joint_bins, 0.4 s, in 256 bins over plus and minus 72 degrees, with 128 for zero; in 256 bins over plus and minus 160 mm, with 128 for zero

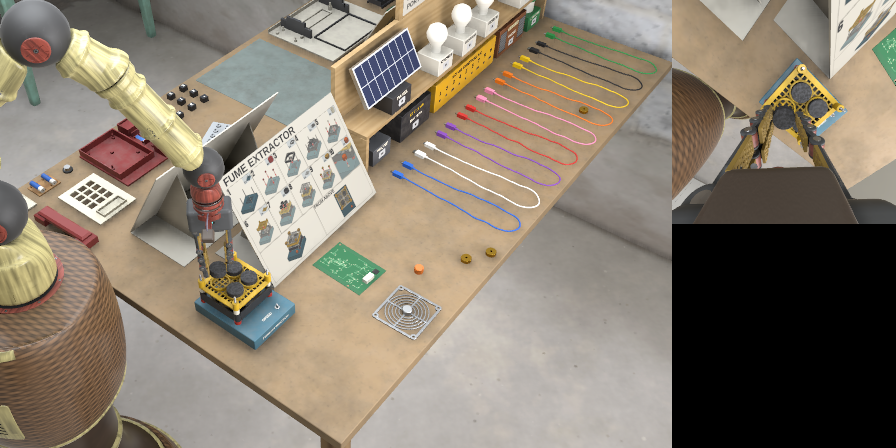R joints 57 -2 42 110 0 29 -83, 256 -341 957, 0 0 -100, 44 -90 0, 36. Torso joints 278. Base. Camera -850 -1003 2323, 67 23 -70, 33 -95 0

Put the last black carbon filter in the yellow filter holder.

128 132 130 126 128 124 128 48 128 128 128 128
